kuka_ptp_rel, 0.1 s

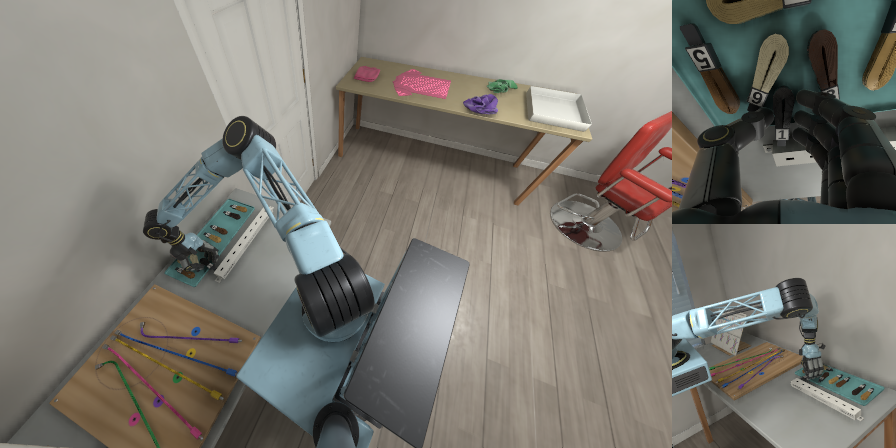R joints 35 80 57 94 105 -64 -35, 710 27 11, -15 -3 -99, -6 -100 4, 27, tips 0 -26 176, 30 24 178, 0 24 178, -30 25 178. Torso joints 699. Base. Camera -26 141 969, 28 -50 -82, -87 -49 0

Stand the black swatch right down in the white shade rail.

GRIP(25.7)
SET_thumb({thumb_x 0.0, thumb_y 2.0, thumb_z 0.0})
SET_index({index_x 0.0, index_y -2.1, index_z 0.3})
SET_middle({middle_x 0.0, middle_y -2.0, middle_z 0.5})
SET_ring({ring_x 0.0, ring_y -1.4, ring_z 0.5})
